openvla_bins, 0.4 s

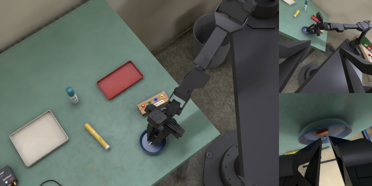R 41 164 1278, -48 79 39, 72 60 -34, 17. L 242 249 980, -35 -59 72, 74 -65 -17, 66. Camera 1250, -7 -41 -91

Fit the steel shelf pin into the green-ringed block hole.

128 128 129 128 129 128 31 128 128 128 128 128 128 255
